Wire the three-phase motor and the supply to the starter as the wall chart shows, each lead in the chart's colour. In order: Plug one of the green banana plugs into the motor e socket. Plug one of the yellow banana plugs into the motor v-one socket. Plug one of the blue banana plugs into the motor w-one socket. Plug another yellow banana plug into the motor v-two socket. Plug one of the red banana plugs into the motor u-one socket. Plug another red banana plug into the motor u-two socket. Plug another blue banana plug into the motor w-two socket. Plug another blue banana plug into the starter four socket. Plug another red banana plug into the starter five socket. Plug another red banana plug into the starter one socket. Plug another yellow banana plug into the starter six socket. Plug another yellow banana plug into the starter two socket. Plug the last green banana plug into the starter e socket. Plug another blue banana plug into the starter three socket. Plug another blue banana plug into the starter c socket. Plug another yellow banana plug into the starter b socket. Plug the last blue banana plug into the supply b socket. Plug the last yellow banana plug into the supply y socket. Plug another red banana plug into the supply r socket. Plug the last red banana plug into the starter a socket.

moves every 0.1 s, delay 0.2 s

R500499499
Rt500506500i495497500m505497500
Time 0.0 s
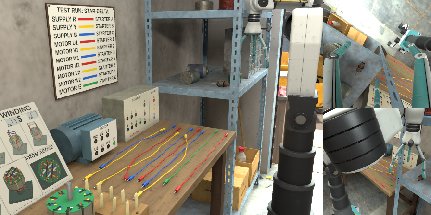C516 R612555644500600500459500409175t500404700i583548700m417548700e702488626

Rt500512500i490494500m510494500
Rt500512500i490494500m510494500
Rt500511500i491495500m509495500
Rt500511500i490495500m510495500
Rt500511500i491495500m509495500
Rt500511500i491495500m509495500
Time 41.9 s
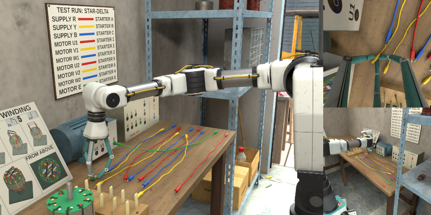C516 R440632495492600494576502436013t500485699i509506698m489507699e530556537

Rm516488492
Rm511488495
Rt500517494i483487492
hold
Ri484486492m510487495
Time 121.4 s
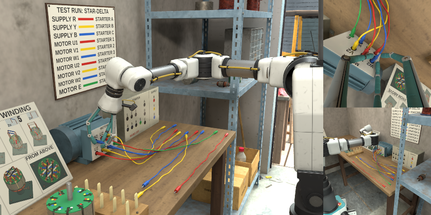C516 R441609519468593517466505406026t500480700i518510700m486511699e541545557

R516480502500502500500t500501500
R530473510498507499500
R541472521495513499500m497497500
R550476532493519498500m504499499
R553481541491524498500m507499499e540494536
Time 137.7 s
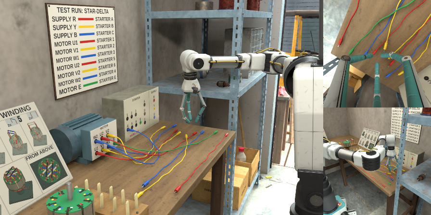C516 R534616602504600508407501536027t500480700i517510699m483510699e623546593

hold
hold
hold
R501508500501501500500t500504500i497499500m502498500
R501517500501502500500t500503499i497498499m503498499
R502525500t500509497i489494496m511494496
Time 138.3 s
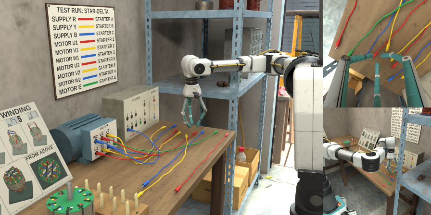C516 R535621602505600508407501537027t500480700i517510699m483510699e624547593

R501526500500502500500t500502500i498499500m502499500
R502522501t500505499i495497499m505497499
R501516500t500498502i504502503m497502503
R501509500
Rt500498501m496502501
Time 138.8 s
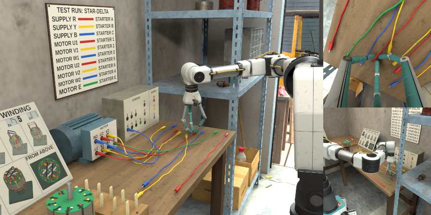C516 R536630603505600508408502540012t500487698i510506698m489506698e624550593

Rm502499500
Ri503501501m504497500
hold
Rt500501500i501500501m501499499
Rt500508498i492495498m509494496
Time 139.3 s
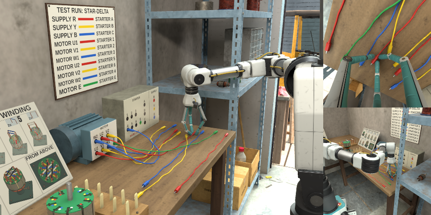C516 R536632603505600508408501540014t500485699i510506698m489507700e624550593

Rt500515495i483490494m518489492
Rt500520493i479487491m521487490
Rt500519493i483488491m515488492
Ri483487491m514487493
Rm513487493
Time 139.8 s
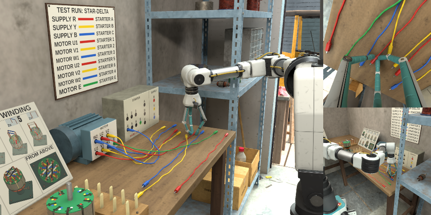C516 R536632603505600508408502540006t500486698i506505698m496505697e624550593

Ri483486491
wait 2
R500498499i484485491m512486493
R500493499
R499485499e500492501
R498476497500499500500t500516495i488486493m508487495e498490501
R492468494500494501500t500513496i491488495m504490497e495490501
R487465490500487501500t500515495e491494501
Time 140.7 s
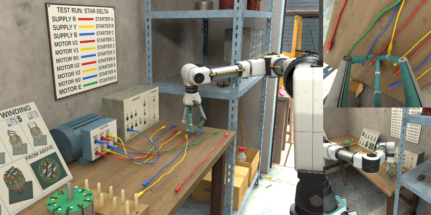C516 R536630603505600508408501540005t500486698i506504697m496504697e624550593

R480466487500479502500t500516494i492489495
R476471484500473501500t500517494m504490497
R472477484500469502500
R471482483501468502500
R470487483501468503500i492488495m503490498
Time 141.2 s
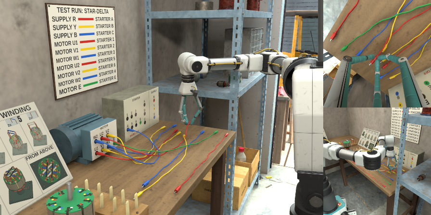C516 R528617599501600509401500515006t500486699i506504697m495504698e620546594

R470489484502468503500
R469492484503467503500
R469494484503467503500
R468497484504467503500e479499498
R468498485504468503500t501518494m502489498
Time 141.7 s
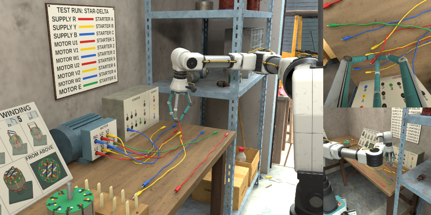C516 R514612592493599510406496467006t500486699i506504697m495504698e612546594

R466500486505468503500
R465502487505468502500
R463505488506468502500
R462506490506469501500
R461508491506471501500
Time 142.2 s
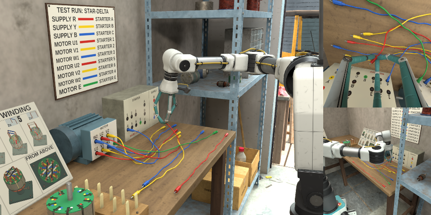C516 R499612586484598510433497426006t500486699i506504697m494504699e602546593

R461510495506474501500e469503493
R463512499504481501500
R467511502503488500500
R473511505
R479509505
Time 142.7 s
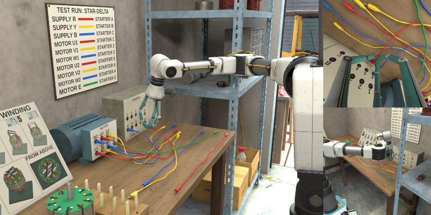C516 R482617584480597511465503406006t500486699i506504697m494504699e589548590

R487506504
hold
hold
R501498499
hold
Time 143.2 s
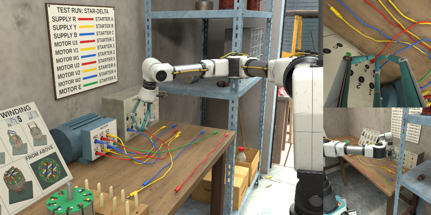C516 R475620586480597511468504405006t500486699i506504697m494504699e582550587

hold
hold
R500498499
R497498501500499500500
R494498503500498500500
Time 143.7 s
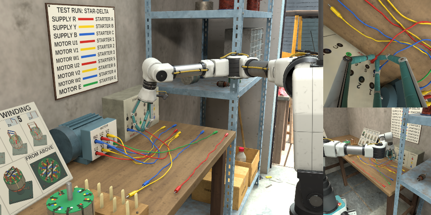C516 R475620586479597511468504405006t500486699i506504697m494504699e582550587

R493498503
R494498502
R495498501
R496497501
R496497501
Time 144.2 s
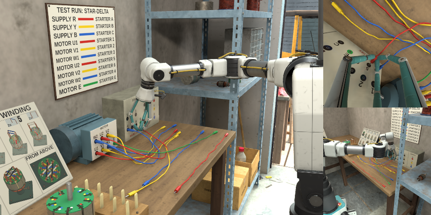C516 R472620587479597510470504405006t500486699i506504697m494504699e580550586

R496496502
R495495502
R495496502t501519493i491486494m504488496
R495496501t501521492i488485493m506486495
Rt501522491i486483491m508485493
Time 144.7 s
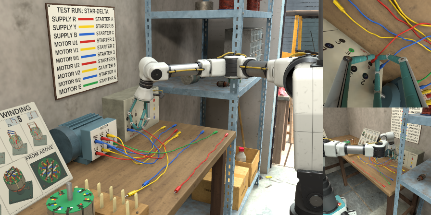C516 R471620588480597510470504405006t500486699i506504697m495504699e578549585

Rt501521492m507485494
Rt501520492
Rt501521492m506485495
hold
hold
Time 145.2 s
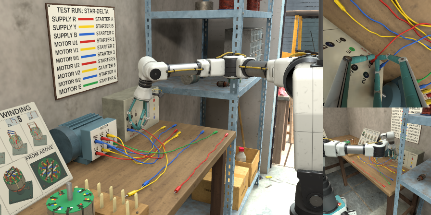C516 R470619589480597510470504405005t500486699i506503697m495503698e577549585

R500498499t501511497i493491497m503493498
R501498499501500501500t500499500i500500501m501500500
R502499499502501504500i501500500m499500500
R503500498504501507500t500499500i501500500m498501500
R505501498504502509500t500499500i501500499m497501500
R505501498504502509500t500498500i502501500
R504501498503501507500i502500500
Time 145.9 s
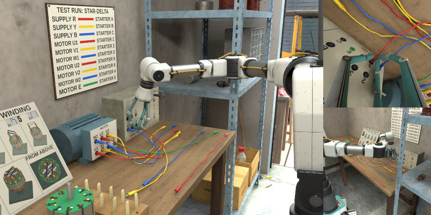C516 R470619589475596513468505405010t500483699i508505698m494505698e580550586

Rt500500499i502500500
Rt500502499i501500499
Rt500501501i501501502m500499501
Rt500502501i500500502m502498501
Rt500503501m498500501
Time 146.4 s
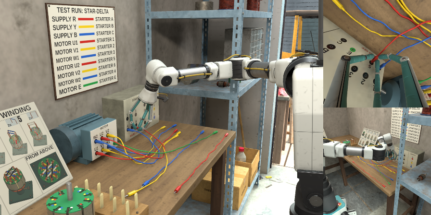C516 R471620589468593517467505406012t500483698i510506697m492506698e586552588

Rt500505500i496498500
Rt500501500i496498500
Rt500504498i495497498m506495498
Rt500514494i484489492m520488491
Rt500525490i473483485m530482484
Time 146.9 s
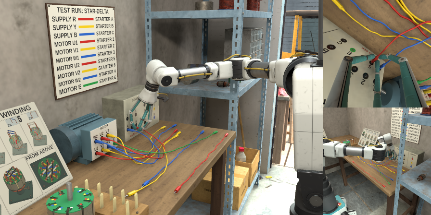C516 R471620589468593517467505406011t500485700i508506700m491506700e586552588

Rt500528488i472481483m530480482
Rt500527489m527480484
Ri473481484
Rm526479484
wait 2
R499498498t500533485i466476478m534474477
R497498499t500534484i464475476m535473476
R495497499
R494497501i464474476m535473476
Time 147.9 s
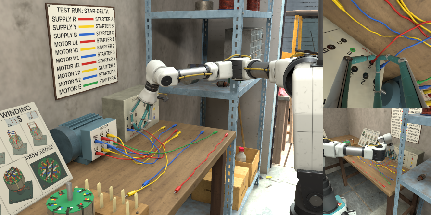C516 R471620589468593517467505406004t500488698i505504698m497505698e586552588

R492497501
R492498502
R491497502i463474475m533472476
R491497502
R491497502m532472477
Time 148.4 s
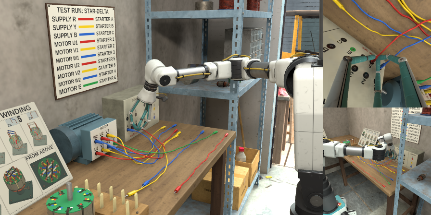C516 R470620589469594516467505406003t500488698i506504698m498504697e584552588

Ri461477475m537476475
hold
hold
R497498499t500517494i479487490m519486490e501497501
R500499497t500499500i500499500m500499500
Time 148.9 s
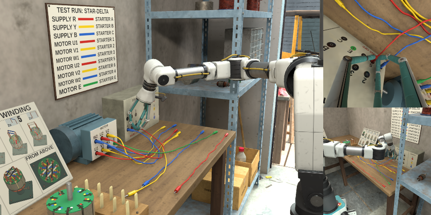C516 R469620589469594516466505406004t500488697i506505698m499505697e583552587

Rt500499500i501500500m499500500
Rt500499500m499500500
R500499498t500499500i501501500m499501500
Rt500499500i502501500m498501500
Rt500497500i503501500m497501500
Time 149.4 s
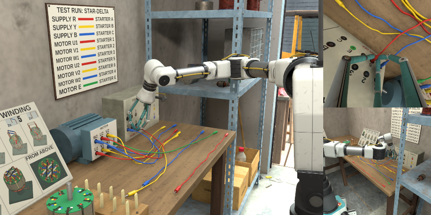C516 R469619589468593517467505406009t500484698i508505698m497506698e584551588

Ri502501500
hold
Ri504502500m494502500
R502498499t500500501i504502501m492503501
Rt500501501i504502501m492503501
Rm492502502
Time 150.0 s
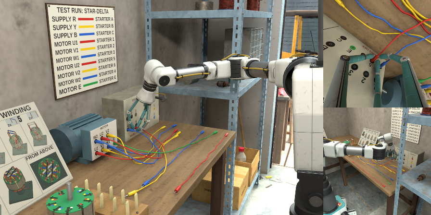C516 R469620589468593517467505406017t500481698i513508698m492507698e584551588

Rm492502502
Rm491501502
Rm491501501
R502493498t500499500i502501500m489502501
R508485496m488502501
R516475497498505500500t500499500m488501502
R526470501495513499500t500499500
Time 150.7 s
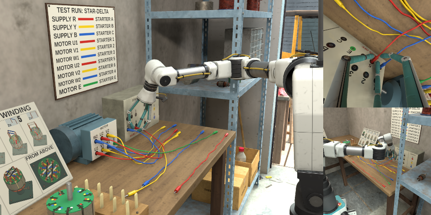C516 R470620589468593517467505406022t500482699i516509699m487510699e585551588

R532470506492521498500m501500500
R535473510490528497500m506499499
R534479513490532496500m506499499
R533484515490534495500
R531489516490535494500m502500500e509492502
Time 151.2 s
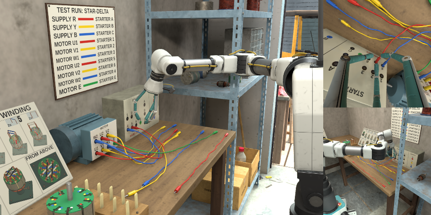C516 R480609590472595516448499414030t500480699i517510699m479511700e592547590

R531492517491535494500
R530496518493535494500
R529499518494535494500
R528503519495536495500
R528506519496536495500
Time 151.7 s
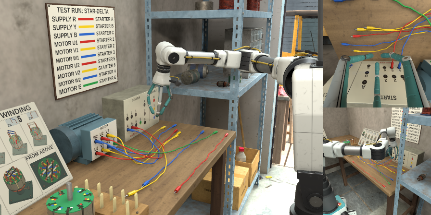C516 R495605598487598512413495452027t500480699i517510699m483510700e596544591

R528511518497535495500
R526515517498533495500e507503501
R522520515499529497500
R518522512500522498500
R513524508500514499500
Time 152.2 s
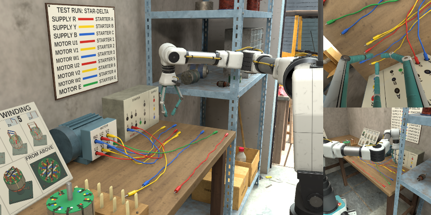C516 R507609606500600509400500503027t500480699i517510699m483510700e599545592

R509525504
R505520501
R502511500
hold
hold
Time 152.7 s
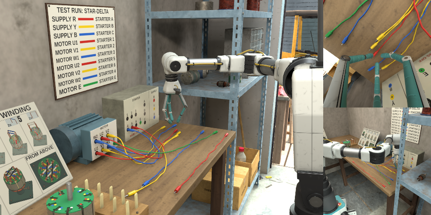C516 R513619611504600508403502524027t500480699i517510699m483510700e602548593

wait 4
R500498498
hold
hold
R501508500501501501500t500504500i496498500m504497500
R502518502501502501500
R504526503t500500501i500499500m501500500
R503527503t500505499i494496498m507496498
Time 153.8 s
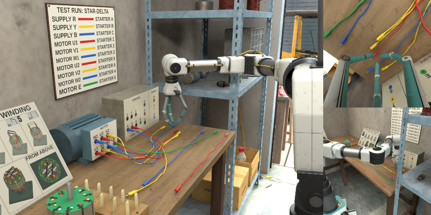C516 R513621611504600509403502524025t500481699i516510699m484510700e602549593

R502522502t500502500i499499500m501500500
R502517500t500505498i494497498m507496498
R501509499t500499501i502501501m497501501
R501504499t500499501i502501501
Rt500499501i504502502m496502501
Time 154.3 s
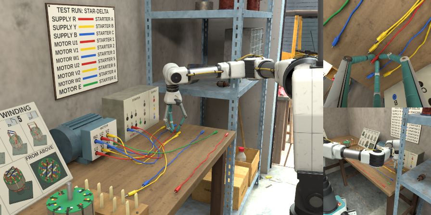C516 R513632612504600509403501525013t500486699i511507698m489506699e602552592

Rm501499501
Rm504498500
Rm505497500
Rt500503499i499499500m504497498
Rt500510496i489494496m512492494
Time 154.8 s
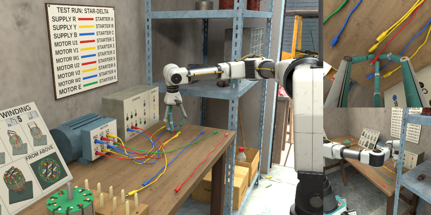C516 R513632612503600509403501525014t500486699i511507698m488507700e602553592

Rt500518494i481489492m520488491
Rt500519493i481487491m519487491
Rt500518494i484487492m514487493
Ri484487492m512486493
hold
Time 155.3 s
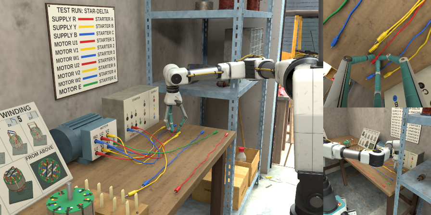C516 R514632612504600509403501525006t500487698i506505697m496506697e602553592

Ri485486492m512486493
hold
R500501499i486486492m511485493
R500498499
R500493499
R500485498i486485492m510485493e500493500
R499475495500499501500t500516495i490487495m507487496e501491500
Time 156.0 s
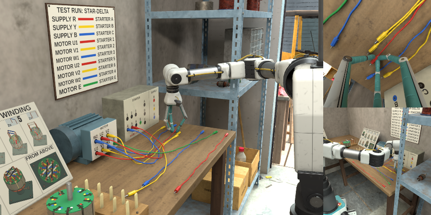C516 R514632612504600509403501525006t500487698i506505697m495505697e602553592

R496465490500495501500t500514496i494490497m503490498e499487500
R492460485500489501500t500515495i495490497m502490498
R487460479500481501500t500518493
R484462474500474501500i495489496
R482467471501470502500
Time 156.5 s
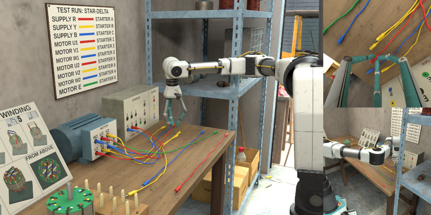C516 R512622610502600509402500520006t500485699i506504697m494504698e603549592

R481471469501468502500t500516495
R480476469502467503500
R479479469502467503500
R478483469503467503500t501518493i496488496m502490498e489494498
R477485470503467503500
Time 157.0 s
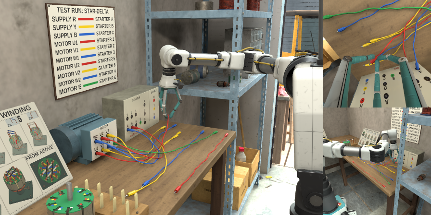C516 R504609598495599510403497477006t500486699i506504697m494504698e599545592

R476488470504467502500
R475490472505467502500t501516494
R473493472506467502500
R471496474506468502500
R469500477506469502500t501518494i495489496
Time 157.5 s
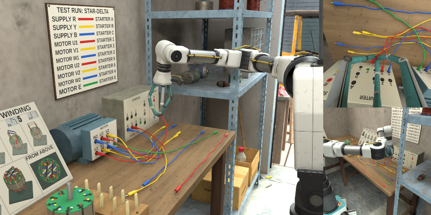C516 R493603586486598510425497433006t500486699i506504697m493504698e594543591

R467503481505472501500e476500493
R467507488505478501500
R469508494503485500500
R474509500502492500500
R479509503
